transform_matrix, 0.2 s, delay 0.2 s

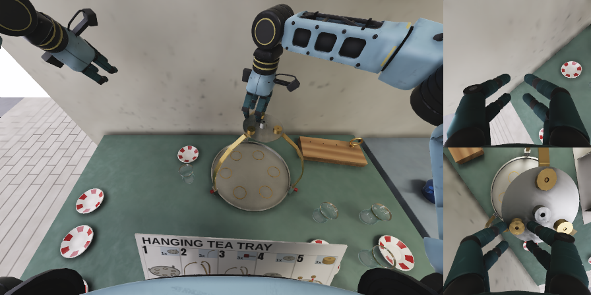R 530 -105 299, 0 0 -100, -89 46 0, 30, tips 18 -23 131, 19 23 131, -19 23 131, -19 -23 131. L 579 327 409, 64 0 -77, -54 -71 -45, 21, tips 19 18 131, 19 -18 131, -19 -18 131, -19 18 131. Base. Head 0 52. Camera 129 1 635, 61 0 -79, 0 -100 0
right matrix: -0.459 -0.888 0.002 0.530 -0.888 0.459 -0.002 -0.105 0.001 -0.003 -1.000 0.299; gripper: 0.030; thumb: 0.018 -0.023 0.131; index: 0.019 0.023 0.131; middle: -0.019 0.023 0.131; ring: -0.019 -0.023 0.131
left matrix: 0.543 -0.543 0.640 0.579 -0.708 -0.706 0.000 0.327 0.452 -0.454 -0.768 0.409; gripper: 0.021; thumb: 0.019 0.018 0.131; index: 0.019 -0.018 0.131; middle: -0.019 -0.018 0.131; ring: -0.019 0.018 0.131
base: 0.000 0.000 0.000
head: -0.001 0.909

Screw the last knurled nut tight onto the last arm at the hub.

right matrix: -0.446 -0.895 0.002 0.530 -0.895 0.446 -0.003 -0.104 0.002 -0.003 -1.000 0.299; gripper: 0.025; thumb: 0.018 -0.018 0.131; index: 0.019 0.018 0.131; middle: -0.019 0.019 0.131; ring: -0.019 -0.019 0.131
left matrix: 0.543 -0.543 0.640 0.579 -0.708 -0.706 0.000 0.327 0.452 -0.453 -0.768 0.409; thumb: 0.019 0.019 0.131; index: 0.019 -0.019 0.131; middle: -0.019 -0.019 0.131
